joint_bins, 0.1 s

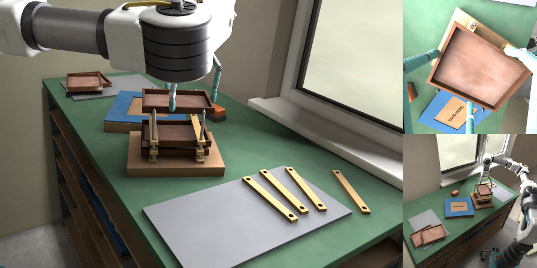R joints 90 88 -73 102 -87 104 73, 411 -470 980, -2 1 -100, -52 85 2, 142, tips 0 -71 201, 69 41 200, -71 42 200. Torso joints 299. Base. Camera -362 -807 1290, 84 31 -44, 38 -92 8

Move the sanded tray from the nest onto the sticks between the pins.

123 129 125 129 127 121 128 185 128 128 128 128 128 128 128 128 128 128 128 128 128
